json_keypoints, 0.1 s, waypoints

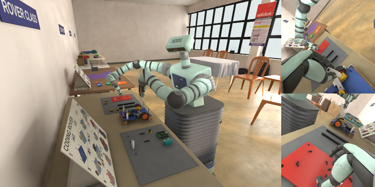R 523 -411 36, -31 0 -95, -2 100 0, 39, tips 13 4 97, 13 74 97, 5 37 63. L 446 -16 167, 1 1 -100, -1 100 1, 5, tips 14 -30 104, 20 -49 105, 5 -46 105. Base. Camera 793 930 560, -31 -88 -35, -94 34 -1
{"right": {"points": [560.6, -410.5, 150.0, 523.7, -440.1, 36.0, 522.7, -381.5, 36.1], "thumb": [12.9, 4.3, 96.6], "index": [12.8, 74.2, 97.0], "middle": [4.8, 36.8, 62.6]}, "left": {"points": [445.0, -17.8, 286.5, 445.9, -3.8, 166.7, 446.0, -29.1, 166.4], "thumb": [13.7, -29.9, 104.3], "index": [20.0, -49.3, 105.1], "middle": [5.2, -46.4, 105.0]}, "base": [0.0, 0.0, 0.000]}

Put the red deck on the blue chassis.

{"right": {"points": [561.3, -410.6, 150.1, 523.8, -439.7, 36.1, 523.3, -381.4, 36.2], "thumb": [12.9, 4.2, 96.6], "index": [12.7, 74.2, 96.9], "middle": [4.8, 36.0, 62.1]}, "left": {"points": [424.8, -43.0, 269.7, 424.3, -33.2, 149.7, 424.4, -53.2, 149.7], "thumb": [12.7, -35.9, 102.3], "index": [19.0, -45.4, 104.1], "middle": [4.6, -41.6, 102.9]}, "base": [-0.1, -1.0, 0.000]}
